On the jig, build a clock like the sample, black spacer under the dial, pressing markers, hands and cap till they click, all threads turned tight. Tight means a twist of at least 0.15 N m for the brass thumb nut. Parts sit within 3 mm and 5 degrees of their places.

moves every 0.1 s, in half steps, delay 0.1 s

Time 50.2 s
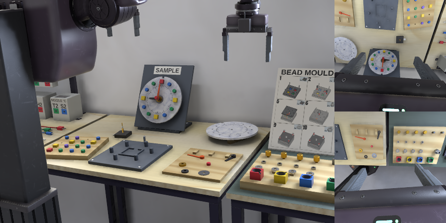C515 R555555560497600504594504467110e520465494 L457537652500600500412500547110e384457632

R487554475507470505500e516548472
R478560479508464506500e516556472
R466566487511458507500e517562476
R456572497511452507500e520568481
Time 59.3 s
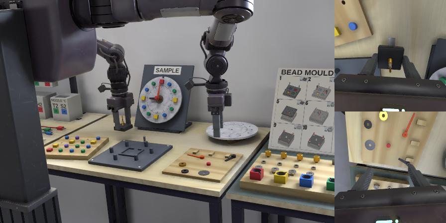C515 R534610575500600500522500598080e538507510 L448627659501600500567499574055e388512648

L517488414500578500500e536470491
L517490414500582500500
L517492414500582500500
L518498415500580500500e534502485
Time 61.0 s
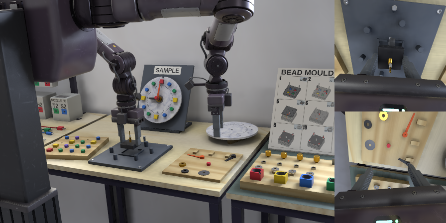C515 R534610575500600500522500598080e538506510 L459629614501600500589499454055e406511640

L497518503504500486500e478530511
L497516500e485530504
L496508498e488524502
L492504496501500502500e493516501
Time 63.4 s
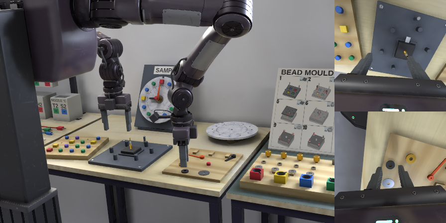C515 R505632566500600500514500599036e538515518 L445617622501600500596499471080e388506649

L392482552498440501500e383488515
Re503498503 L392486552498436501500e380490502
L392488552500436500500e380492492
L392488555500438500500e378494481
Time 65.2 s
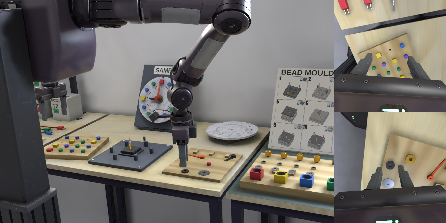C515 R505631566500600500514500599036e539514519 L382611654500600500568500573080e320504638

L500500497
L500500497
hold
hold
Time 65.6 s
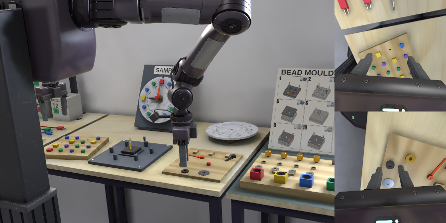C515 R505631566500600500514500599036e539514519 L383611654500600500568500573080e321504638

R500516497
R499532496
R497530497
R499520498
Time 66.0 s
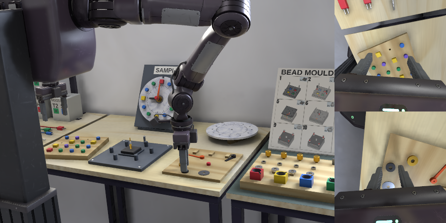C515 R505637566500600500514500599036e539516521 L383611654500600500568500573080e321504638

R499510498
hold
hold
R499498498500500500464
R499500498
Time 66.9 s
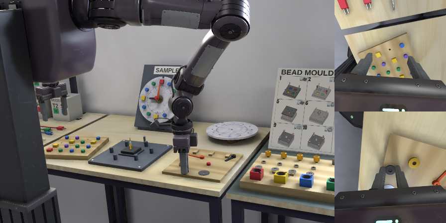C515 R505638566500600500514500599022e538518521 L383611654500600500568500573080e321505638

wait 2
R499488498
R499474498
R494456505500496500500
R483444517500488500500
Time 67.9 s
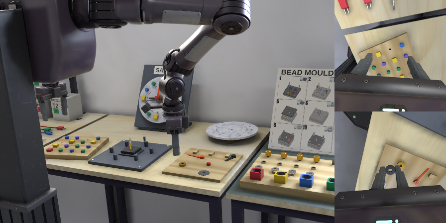C515 R495622576500600500496500600022e539514532 L383611654500600500568500573080e321505638

R416474584499454498500e469502636
R413482584500452500500
R412490582501454502500
R414496581501456502500
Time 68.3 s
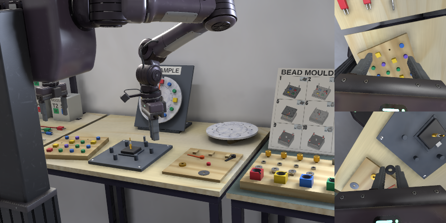C515 R477617595500600500460500592022e530516560 L383611654500600500568500573080e321504638

R423504573500464500500
R435510563500472500500e436510576
R451516548501482502500e448510553
R468518531501492502500e464510532
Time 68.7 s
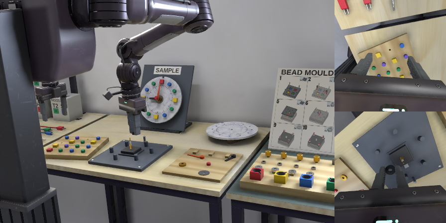C515 R461619611500600499438501579022e516518577 L383611654500600500568500573080e321505638

R486512511
hold
hold
hold
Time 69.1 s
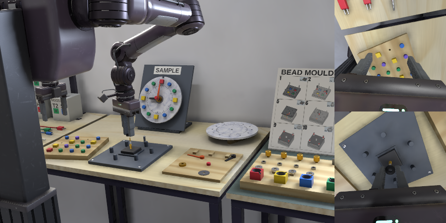C515 R458621614500600500437500578022e514519579 L383611654500600500568500573080e321504638

hold
hold
R500508500
R500518500502500499500
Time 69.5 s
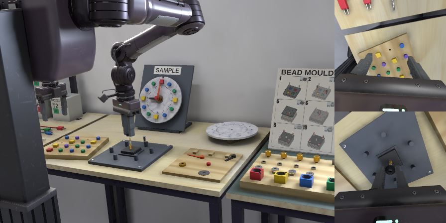C515 R458621614500600500437500578022e514519579 L383611654500600500568500573080e321504638

R502522499
R503524497
R502522496
R500520497
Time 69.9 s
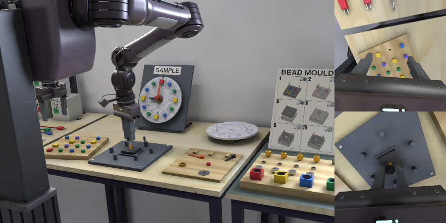C515 R458626615501600500437500578022e513522579 L383611654500600500568500573080e321504638

R500518497
R500514497
R500514497
R500518497
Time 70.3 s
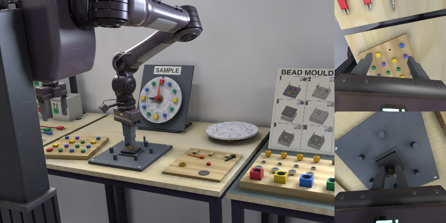C515 R458630615501600500437500578022e512524579 L383611654500600500568500573080e321504638

R500516497
R500510497
R502504499
hold
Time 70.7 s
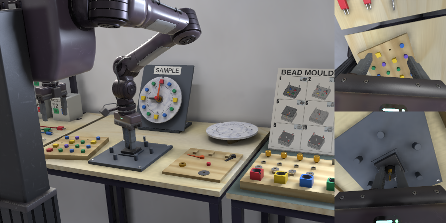C515 R458633615501600500437500578022e511526579 L383611654500600500568500573080e321504638

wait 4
R502498496
hold
hold
hold
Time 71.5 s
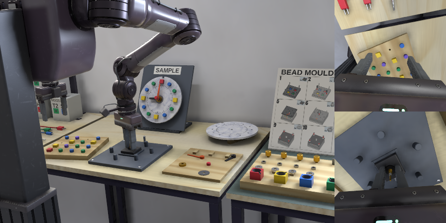C515 R458633614501600500437500578022e511526579 L383611654500600500568500573080e321504638

R500500497500500500510 L482498463
R500496497 L468498433
R499480496 L477498449
R500464497 L492498481
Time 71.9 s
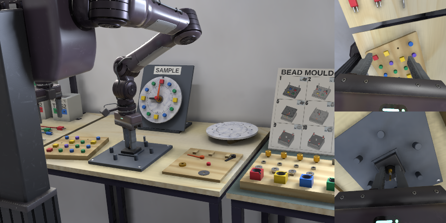C515 R458632614501600500437500578022e512525579 L378611645500600500568500573080e315505633

R502458499
R504458499
R503448497
R500442497
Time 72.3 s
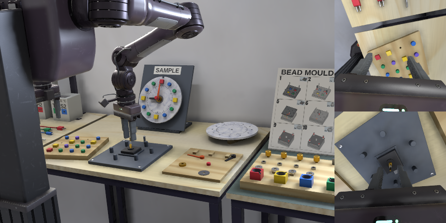C515 R459622615500600500437500578032e514520579 L378611646500600500568500573080e315505633

R499462496
R499488496
hold
R502500499
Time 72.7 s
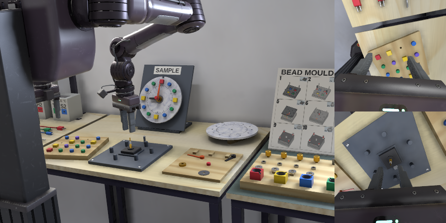C515 R458617614501600500437500578032e515518579 L378611645500600500568500573080e315505633

hold
hold
hold
hold
hold
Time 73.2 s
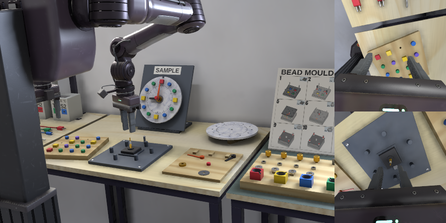C515 R458617614501600500437500578032e515518579 L378611645500600500568500573080e315505633

hold
B503499496
B510497485
B519494469
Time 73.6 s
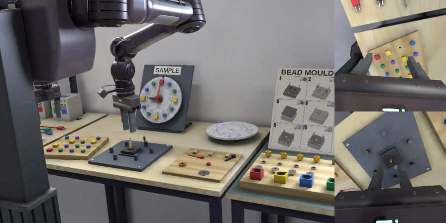C515 R460617614501600500439500579032e517518578 L381611647501600500569499572080e318505636

B529490454
B537487443
B541485436
B542484433
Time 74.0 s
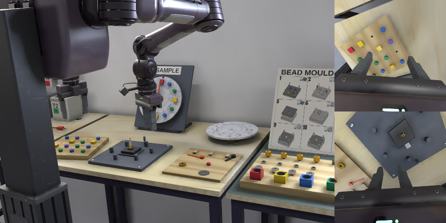C515 R486617616501600500453500588032e535518569 L413611661500600500580500559080e349505660

B542484434
B538486439
B532488448
L493498495 B524491461
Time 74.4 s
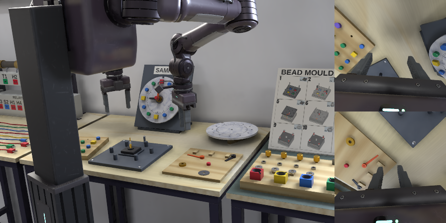C515 R514617610500600500470500595032e553518556 L451611668500600500590500543080e386505680

B515495476
hold
hold
hold
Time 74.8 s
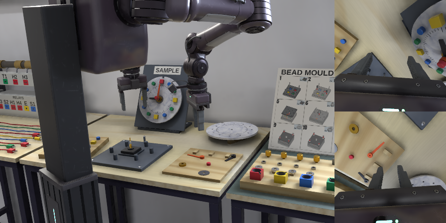C515 R519617608500600500474500597032e556518553 L458611669500600500592500539080e395505683

hold
hold
hold
hold
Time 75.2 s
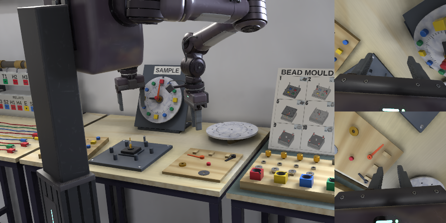C515 R519617609501600500474500597032e556518553 L458611669500600500592500539080e395505684

hold
hold
hold
R522498505500506500540 L522502479500496500500
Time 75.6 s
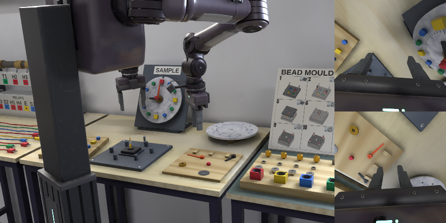C515 R519617609501600500474500597032e556518553 L458611669500600500592500539080e395505684

R548498515500512500540 L549508462500488500500
R567502522501520502540 L573512453500478500500
R577506528501530502540 L589514451500468500500
R584510530500540500540 L601516453500460500500
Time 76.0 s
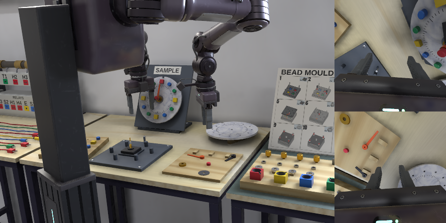C515 R530617613500600500486500599046e557517551 L470613661500600500586500551080e408507687

R588512532500548500527 L608518461500454500500e629518493
R589514533502550499500 L611520468500448500500
R590514535502552499500 L615522476500446500500
R590516535500550500500 L617524485502448499500
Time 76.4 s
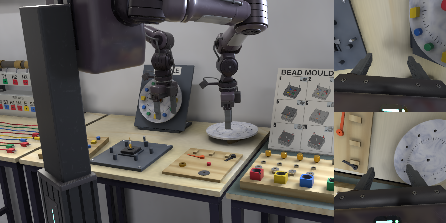C515 R553621621500600500528500596080e555520554 L498619653499600499558501581080e441513683

R589516533500546500500 L614524494502452499500
R581518529502540499500 L604524500500460500500
R569518524502530499500 L588522503500470500500
R551516518500518497500 L565520504502482499500
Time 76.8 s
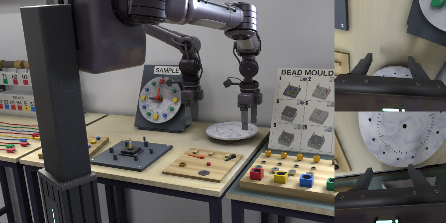C515 R572626628499600500555501584080e548524565 L521625653499600499530501595080e460521673

R533512512500510497500 L543518506500490497500
R515504506 L518510503500496497500
hold
R496496493 L499498498
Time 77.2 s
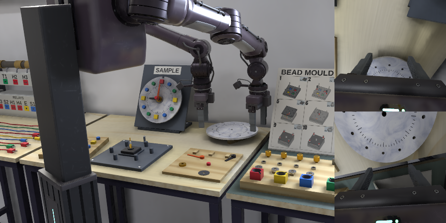C515 R577628631500600500559500581080e540527573 L527628653500600500526500597080e464523669

hold
R496496493
hold
L497498500
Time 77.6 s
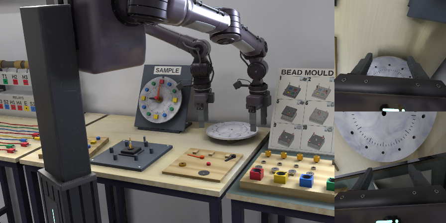C515 R577628631500600500559500581080e540527573 L528628653500600500526500597080e464523669

L496498501
hold
hold
L499500498
hold
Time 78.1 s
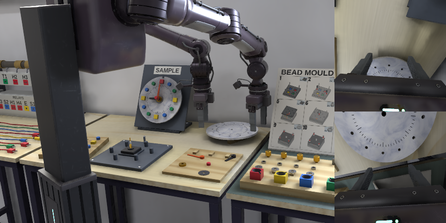C515 R577628631500600500559500581080e540527573 L528628654500600500526500597080e464523669

R494500492 L499502498
R492518491500502500500e476516517 L499516498
R490536490e454530530 L500534497e518514480
R491536495e447534530 L500538497
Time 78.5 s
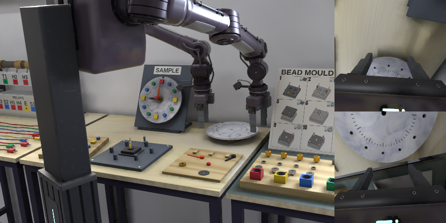C515 R577631630500600500559500581080e536530576 L528631654500600500526500596080e465525668

R492526496e460528520 L502528499
R489512496e481516508 L503516497
R485504497e496504501 L506506495
R486498499e503498500 L509502492
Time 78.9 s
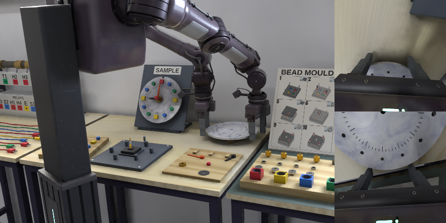C515 R575637631500600500559500581080e531533579 L529636654500600500526500597080e467527665

R487496497e504496499 L509500495
R489496496 L506498495
hold
hold
